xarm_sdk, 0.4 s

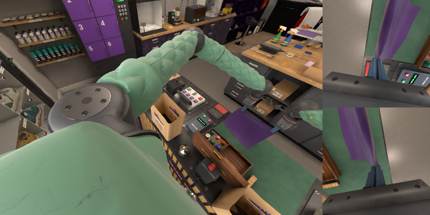R 888 -40 1033, 1 0 -100, 100 -4 1, 3. L 897 161 1030, 0 0 -100, -100 4 0, 3. Base. Head 55 50. Camera 115 64 1696, 36 53 -77, 82 -57 -1
right.set_servo_cartesian([888.4, -40.3, 1033.4, 179.6, 0.1, 87.7])
right.set_gripper_position(21)
left.set_servo_cartesian([897.3, 161.5, 1029.6, -180.0, 0.2, -92.4])
left.set_gripper_position(21)
base.move(0.0, 0.0, 0.0)
head.move(55.0, 50.0)

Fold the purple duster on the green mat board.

right.set_servo_cartesian([890.9, -43.7, 1080.6, 180.2, -0.1, 88.2])
right.set_gripper_position(40)
left.set_servo_cartesian([898.7, 158.0, 1075.1, -180.1, 0.1, -92.4])
left.set_gripper_position(34)
